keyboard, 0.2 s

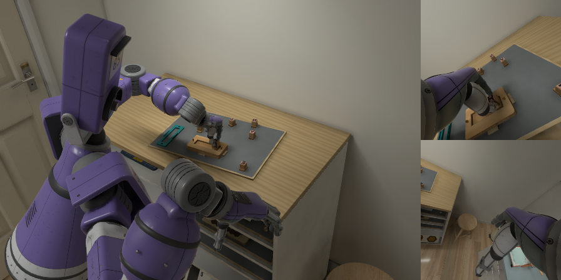R 20 632 526, 0 100 0, 91 0 42, 96, tips 15 -12 123, 21 106 124, 4 106 125, -13 107 122. L -48 904 1194, 0 100 0, -50 0 -87, 6, tips 15 -32 124, 16 -61 125, 7 -45 63, -10 -43 56. Base. Camera 961, -4 60 80, 100 7 0

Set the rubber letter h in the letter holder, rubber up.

L> d1 f5 s1 x6
